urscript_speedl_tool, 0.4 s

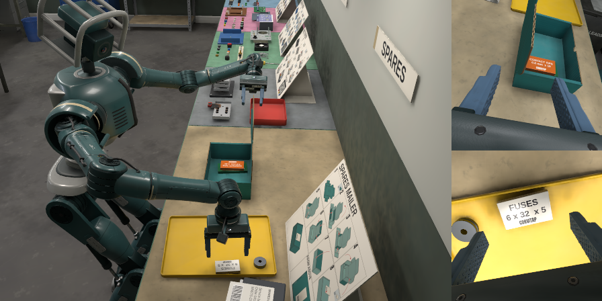R 2 877 838, -1 100 0, -100 -1 -6, 95. L 104 740 1511, -8 47 -88, -100 -3 8, 60. Base. Camera 944, 0 54 84, 100 0 0

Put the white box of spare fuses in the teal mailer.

speedl(in_tool([0.007, -0.002, 0.102, 0.02, 0.00, -0.02]), a=5) # right
rq_move(43) # right
speedl(in_tool([0.000, 0.000, 0.000, 0.00, 0.00, 0.00]), a=5) # left
rq_move(117) # left
set_base([0.000, 0.000, 0.000])
